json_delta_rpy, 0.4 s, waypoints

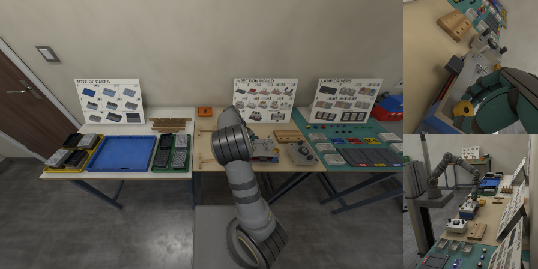R 495 -78 97, 1 1 -100, -14 -99 -1, 20, tips 13 23 104, 20 55 105, 5 56 105. Base. Head 0 48. Camera 19 160 674, 67 0 -74, 0 -100 0

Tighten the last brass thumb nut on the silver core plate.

{"arm": {"position": {"x": 1.2, "y": 0.1, "z": -0.4}, "rotation": {"roll": -0.7, "pitch": 0.9, "yaw": -57.3}, "grip": 0.06, "thumb": {"thumb_x": 1.4, "thumb_y": 17.1, "thumb_z": -6.1}, "index": {"index_x": -1.1, "index_y": -7.0, "index_z": -2.0}, "middle": {"middle_x": 0.0, "middle_y": -7.8, "middle_z": -2.9}}, "base": {"forward": 0.0, "left": -0.1, "turn_left": 0.0}, "head": {"pan": 0.1, "tilt": 0.1}}
